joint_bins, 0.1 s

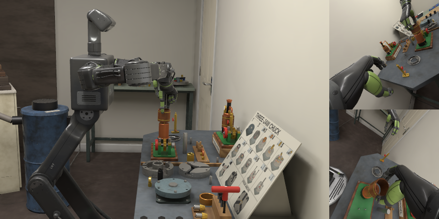R joints 104 51 -98 126 100 -51 -1, 360 -75 196, -1 -1 -100, 26 97 -2, 51, tips 15 11 124, 24 76 125, 7 77 125, -10 43 56, -22 42 51. L joints 87 107 -92 122 136 -39 -58, 363 332 201, 27 -31 -91, -61 67 -41, 67, tips 15 -6 124, 24 -88 125, 6 -88 125, -10 -40 66, -21 -39 60. Torso joints 449. Base. Camera 305 -1729 546, 3 98 -21, 100 -3 3

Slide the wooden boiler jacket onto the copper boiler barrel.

127 128 127 128 127 129 128 97 128 128 128 128 128 128 128 128 128 128 128 128 128 128 128 128 128 128 128 128 128 128 179 128 128 128 128 128 128 128 128 128 128 128 128 128 128 128 128 128 128 128
